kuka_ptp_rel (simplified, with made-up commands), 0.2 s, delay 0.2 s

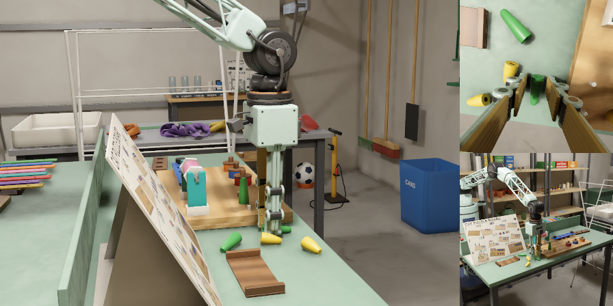R joints -7 69 54 0 57 5, 1061 136 34, -1 0 -100, -3 100 0, 37. Torso joints 228. Base. Camera 793 -897 396, 18 96 -20, 98 -18 -2

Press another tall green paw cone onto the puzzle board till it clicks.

PTP_REL {A1 0.00, A2 0.10, A3 -0.17, A4 0.00, A5 0.10, A6 0.00}
